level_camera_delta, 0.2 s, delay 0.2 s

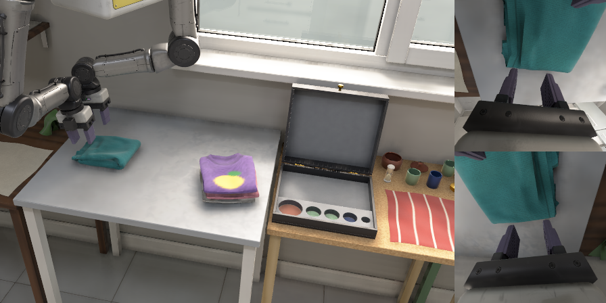R -398 799 1353, 16 98 -8, -97 17 19, 45. L -420 799 1235, 18 98 2, 97 -17 -19, 45. Base. Camera 895, 2 56 83, 100 -4 0

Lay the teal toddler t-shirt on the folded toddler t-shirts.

R562501489502499513500 L562501490502500513500 B500500500
